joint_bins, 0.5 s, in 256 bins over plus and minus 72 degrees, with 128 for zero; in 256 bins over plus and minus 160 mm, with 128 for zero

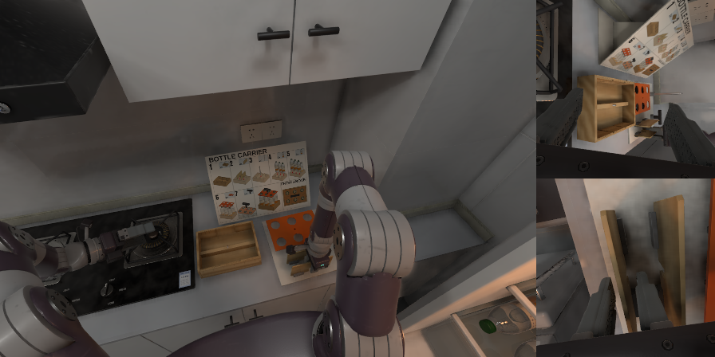R joints 17 34 51 97 3 -2 69, 327 -271 855, 0 0 -100, 100 0 0, 26. L joints 34 46 34 76 -107 -70 -89, 502 249 1017, 42 -80 -43, -20 -54 82, 94. Torso joints 816. Base. Head -16 47. Camera 20 -21 1692, 66 -18 -73, -27 -96 0

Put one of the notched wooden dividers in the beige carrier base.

128 129 128 128 129 127 127 1 128 128 128 128 128 128 128 255 128 128 128 128 128 128
